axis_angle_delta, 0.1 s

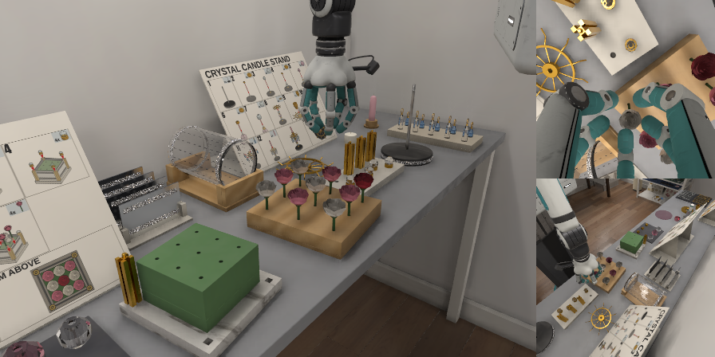R 446 -205 170, 0 1 -100, 27 96 1, 35, tips 0 -26 146, 25 -8 147, 15 21 146, -15 21 146, -25 -8 147. Base. Camera 214 624 431, 38 -83 -41, -91 -40 -3

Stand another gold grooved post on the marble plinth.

position: -1.8 -5.6 0.3; rotation: -0.59 0.14 -0.80 0.8; thumb: 0.0 0.0 0.0; index: 0.0 0.0 0.0; middle: 0.0 0.0 0.0; ring: 0.0 0.0 0.0; little: 0.0 0.0 0.0
